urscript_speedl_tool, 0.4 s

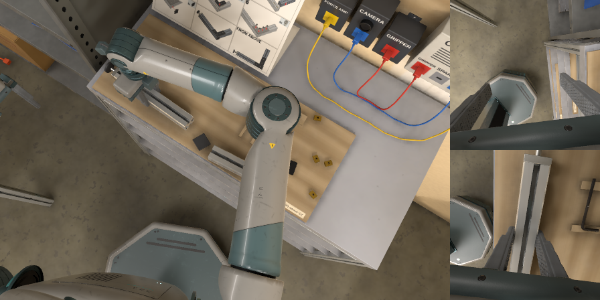R -198 972 394, 1 100 0, 59 -1 81, 38. L -480 827 257, 0 100 0, 56 0 83, 128. Base. Camera 1867, 1 97 24, 100 -1 0

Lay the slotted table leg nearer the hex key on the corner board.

speedl(in_tool([0.001, 0.000, 0.012, 0.00, 0.00, 0.00]), a=5) # right
rq_move(200) # right
speedl(in_tool([0.000, 0.000, 0.000, 0.00, 0.00, 0.00]), a=5) # left
rq_move(0) # left
set_base([0.000, 0.000, 0.000])
